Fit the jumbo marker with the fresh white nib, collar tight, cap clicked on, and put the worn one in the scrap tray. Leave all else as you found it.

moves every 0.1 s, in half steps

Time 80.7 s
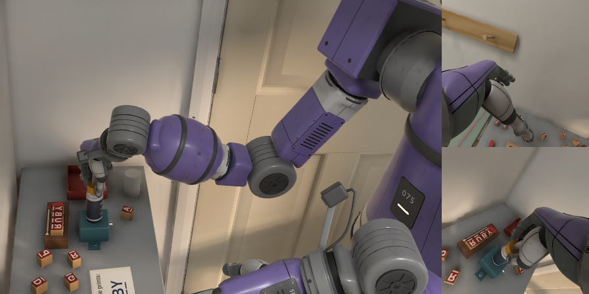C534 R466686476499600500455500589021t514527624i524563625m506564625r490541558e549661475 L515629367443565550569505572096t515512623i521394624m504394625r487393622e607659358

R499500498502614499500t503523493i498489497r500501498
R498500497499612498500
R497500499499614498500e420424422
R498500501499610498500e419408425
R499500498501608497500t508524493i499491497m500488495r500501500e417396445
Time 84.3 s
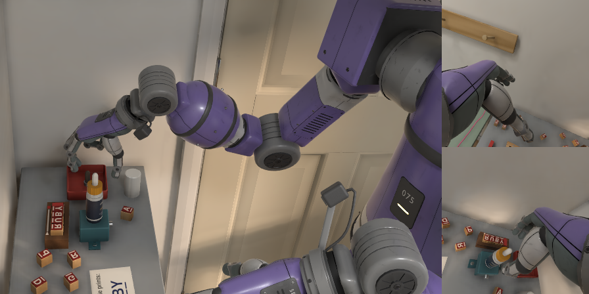C534 R466672477499600504401498513063t515508624i523586625m506586625r490540566e553659496 L515629366443565550569505572096t515512623i521394624m504394625r487393622e607659358

R519462544517476502500
R525500559520472502500
R528532567523470503500
R530554568523470503500
R528564564523468503500
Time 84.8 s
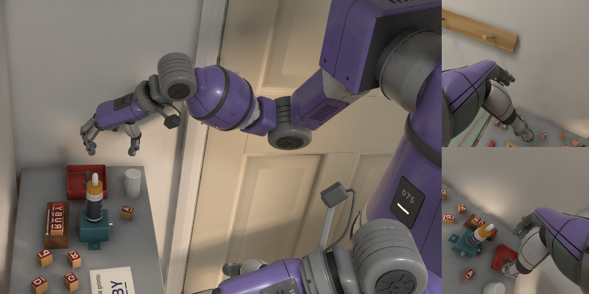C534 R472674492493597521401496488063t515508624i523586625m506586625r490540566e563656511 L515629367443565550569505572096t515512623i521394624m504394625r487393622e607659358

R527570558523468503500
R526574557524468505500
R525574555524470505500
R525568550521472504500
R520556542518476503500
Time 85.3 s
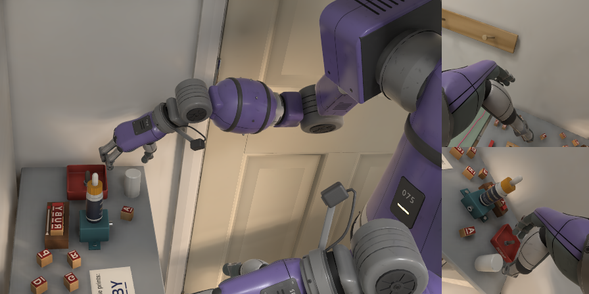C534 R479692507482591538409498460063t515508624i523586625m506586625r490540566e579651523 L515629367443565550569505572096t515512623i521394624m504394625r487393622e607659358

R514540529513482502500
R508522514
hold
R500502500500500500500
R500500500
R500502500t500502500i500497500m500497500
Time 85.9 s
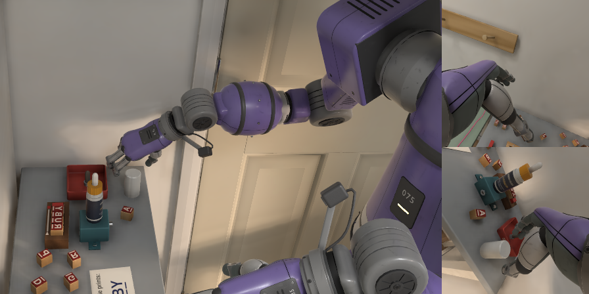C534 R481698511478588541412500452063t515508624i523586625m506586625r490540566e583649525 L515629367443565550569505572096t515512623i521394624m504394625r487393622e607659358

R502512499t500505500i500495500m500495500
R503524498i500495500m500495500
R503534498t500504500i500495500m500495500
R503538498t500504500i500495500m500495500
R502534499t500504500i500495500m500495500
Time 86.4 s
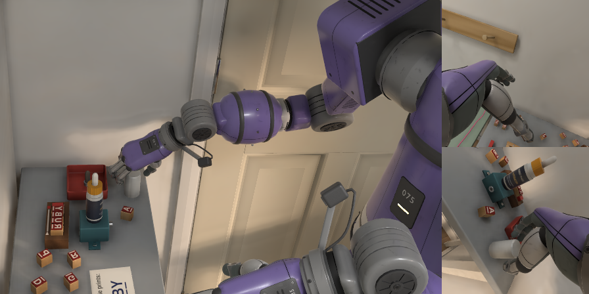C534 R481705511478588541412500452049t515514624i523578625m506578625r490540566e583651523 L515629367443565550569505572096t515512623i521394624m504394625r487393622e607659358

R500526500t500504500i500495500m500495500
R499516498t500504500i500495500m500495500
R499508498t500504500i500495500m500495500
R500504500t500504500i500495500m500495500
Rt500505500i500495500m500495500
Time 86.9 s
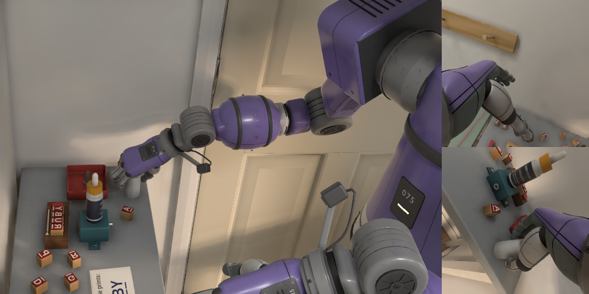C534 R481708511478588541412500452035t515520625i523570625m506570625r490540566e583652522 L515629367443565550569505572096t515512623i521394624m504394625r487393622e607659358

Rt500505500i500495500m500495500
Rt500505500i500495500m500495500
Rt500503500i500499500m500499500
Rt501509498i500498499m500497498r500500499
R500498500t501514496i499495498m500495497r500500497
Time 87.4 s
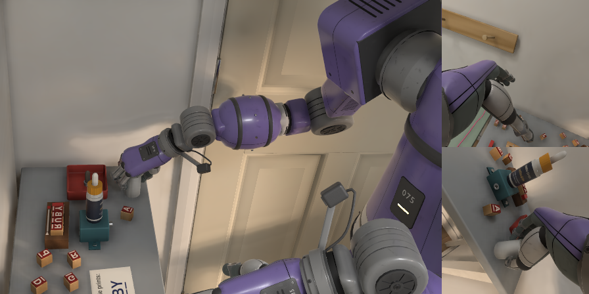C534 R481708511478588541412500452031t515522625i524568625m506568625r490540565e583652522 L515629367443565550569505572096t515512623i521394624m504394625r487393622e607659358

R499484498t501516496i499493498m500493497
R498468492500496500500i499492498m500492498r500500497
R492448479500490500500r500500497
R487432466500486500500
R482420457500482500500r500500497
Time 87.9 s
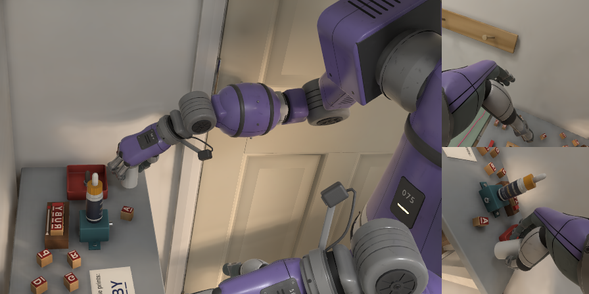C534 R479696506475588539416500446030t515523624i524567625m506567625r490540561e581649525 L515629367443565550569505572096t515512623i521394624m504394625r487393622e607659358

R480414454500480500500
R479414452500478500500r500501497
R478414450500478500500
R479416448500478500500
R478418446500480500500t502514497r500501498
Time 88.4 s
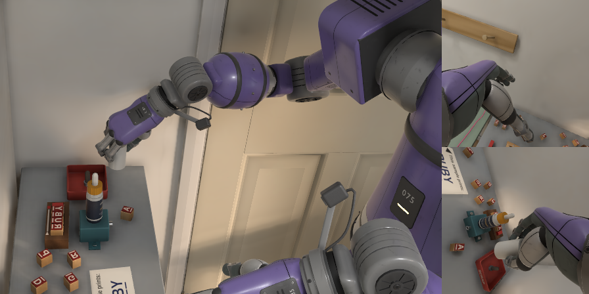C534 R473674492467588534428500430030t515523624i524567625m506567625r490541557e569640532 L515629367443565550569505572096t515512623i521394624m504394625r487393622e607659358

R476420442500480500500
R475428441499480498500
R476450442499482498500
R479478448500484500500
R485520462498486501500
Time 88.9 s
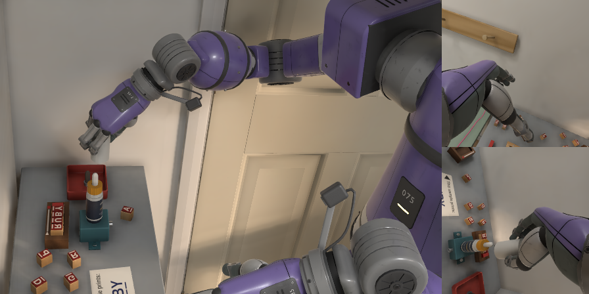C534 R467661478463588529440501420030t516523624i524567625m506567625r490542556e553633532 L515629367443565550569505572096t515512623i521394624m504394625r487393622e607659358

R490552478498488501500
R496562489498492501500
R498548497
R502526499
R500508500
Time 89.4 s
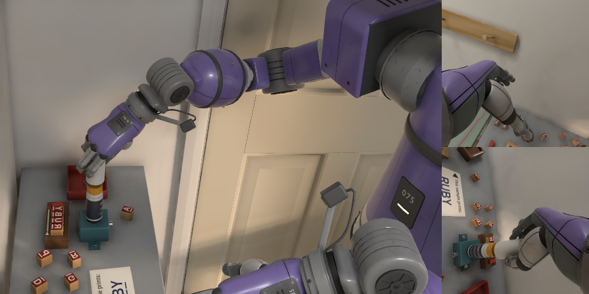C534 R466672476461588526444500417030t516523624i524567625m506567625r490542556e554637530 L515629367443565550569505572096t515512623i521394624m504394625r487393622e607659358

R500502500
hold
hold
R498506501498500497500e500506496
R498514501495500496500
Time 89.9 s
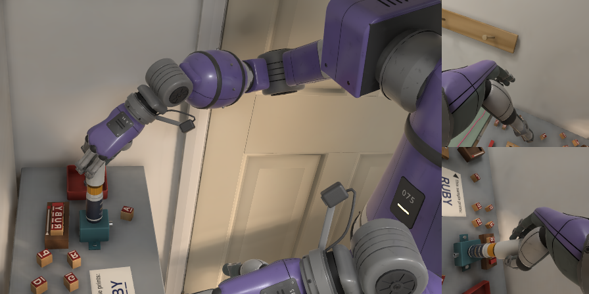C534 R466674476462589525444500417030t516523624i524567625m506567625r490542556e554637530 L515629367443565550569505572096t515512623i521394624m504394625r487393622e607659358

R498522501
R500528500499500498500
R500532500t500514497r500501500
R500528500
R500518500
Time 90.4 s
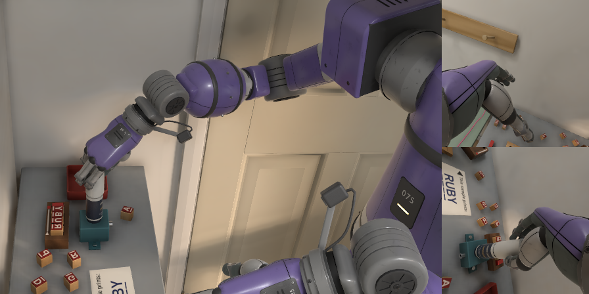C534 R466681476463590524444500417030t515523624i524567625m506567625r490543556e555640528 L515629367443565550569505572096t515512623i521394624m504394625r487393622e607659358

hold
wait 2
R500502500t502524494i498488497m499488495r500500501
R500504500t503536487i498482494m499482492
R500506500t504538485i498481493m499481491
R500510500t504539484i498480493m500481491r500500499
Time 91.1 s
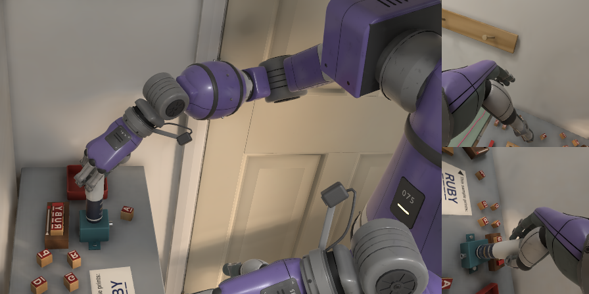C534 R466681476463590524444499417028t514524624i524566625m505567625r490543557e556640528 L515629367443565550569505572096t515512623i521394624m504394625r487393622e607659358

R500514500
R501518502
R501522502
R501526502
R499526503t508539484i496482494
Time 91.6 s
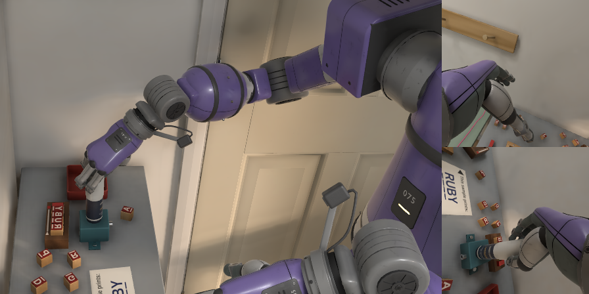C534 R466682475462589524444498417027t512523624i525565624m507566624r490543556e556641527 L516629366443565550569505572096t515512623i521394624m504394625r487393622e607659358

R499526503
hold
R500526504
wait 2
R500516504
R500508504
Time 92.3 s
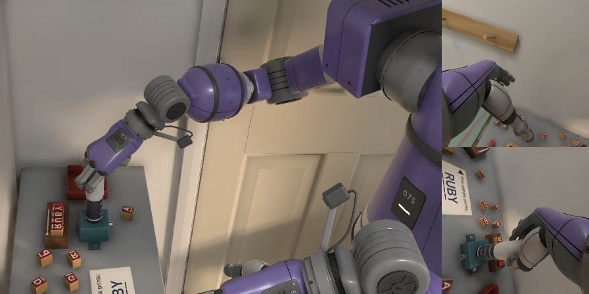C534 R466682475462589524444499417028t512523624i524565624m507566624r490543556e556641527 L516629366443565550569505572096t515512623i521394624m504394625r487393622e607659358

R499502503
R499496503t506540484m499482493
R499496503
hold
hold
hold
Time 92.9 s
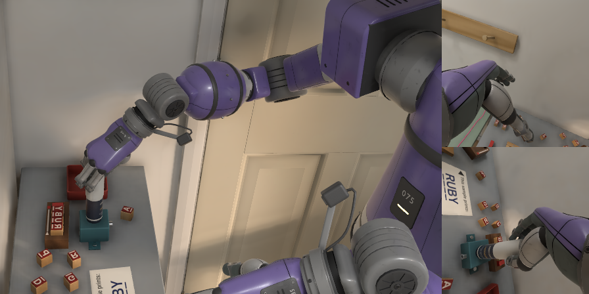C534 R466681475463590524444499417028t513523624i524566625m507567625r490543556e556640528 L515629367443565550569505572096t515512623i521394624m504394625r487393622e607659358

R499500503500498500500t504530490i498486495m499485494
Rt501511498i499495499m500495498
R499502503503498501500t500499500i500501500m500501500
Rt500499500i500501500m500501500
R501502502500500500500t500499500i500502500m500501500
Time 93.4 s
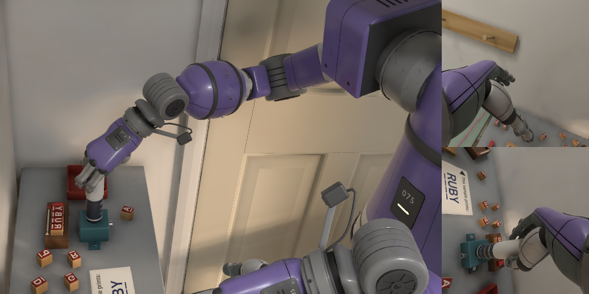C534 R466681476462589524446499416032t513521624i525568625m507569625r490543556e556639528 L515629366443565550569505572096t515512623i521394624m504394625r487393622e607659358

Rt500498500i500502500m500502500
R500502500t500495500i499505500m500505500r500499502
R500498500t501491500i499512500m500512500r500499505
R500482500t501488500i499516500m500515500r500497506
R502462499t501486500i500517500m500517500r500498507
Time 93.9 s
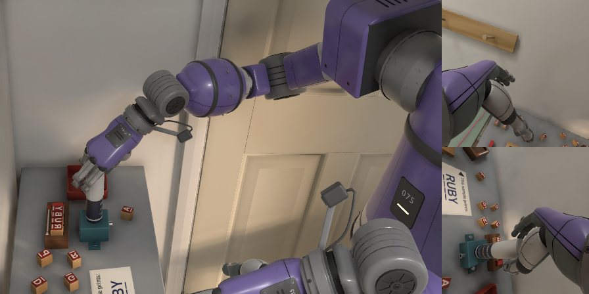C534 R466679476462590523445499416057t514511624i524583625m507583625r490541561e555639529 L515629367443565550569505572096t515512623i521394624m504394625r487393622e607659358

R507448500t501486500i500515500m500514500r500499505
R518442499i500509500r500500504
R546444499
R572450500502502499500t500499500e542498520
R591468498e561508517
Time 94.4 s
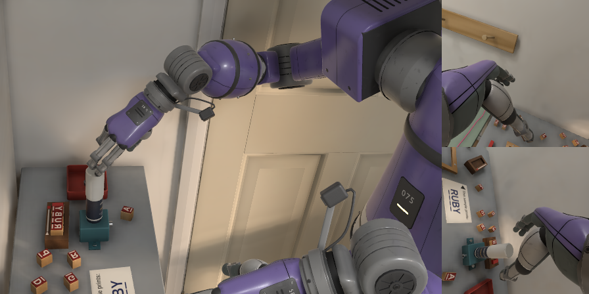C534 R477665476463590524445499417080t515499624i524594625m507594625r490540566e559635534 L515629367443565550569505572096t515512623i521394624m504394625r487393622e607659358

R591488498500502500500
R572504500
R548514500
R522512499
hold
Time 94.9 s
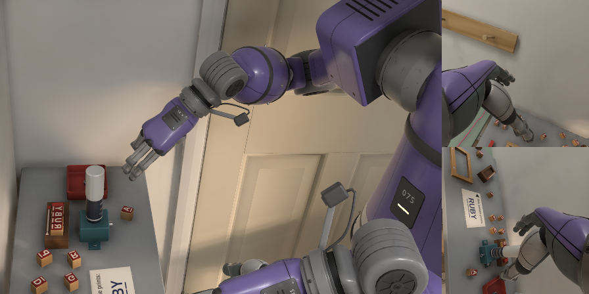C534 R491666475462589524444499417080t515499624i524594625m507594625r490540566e572637535 L515629367443565550569505572096t515512623i521394624m504394625r487393622e607659358

hold
hold
hold
hold
hold
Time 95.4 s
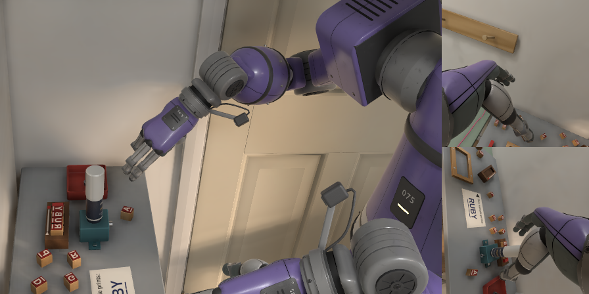C534 R491666475463590524444499417080t515499624i524594625m507594625r490540566e572637535 L515629367443565550569505572096t515512623i521394624m504394625r487393622e607659358

hold
hold
hold
hold
hold
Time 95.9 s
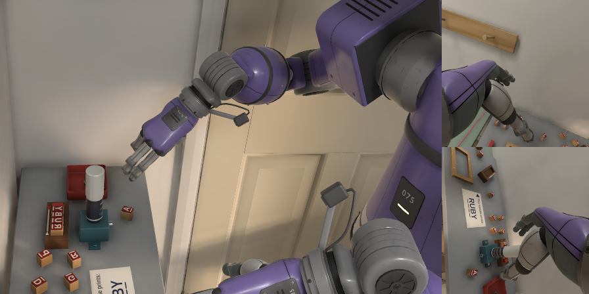C534 R491666475463590524444499417080t515499624i524594625m507594625r490540566e572637535 L515629367443565550569505572096t515512623i521394624m504394625r487393622e607659358

done
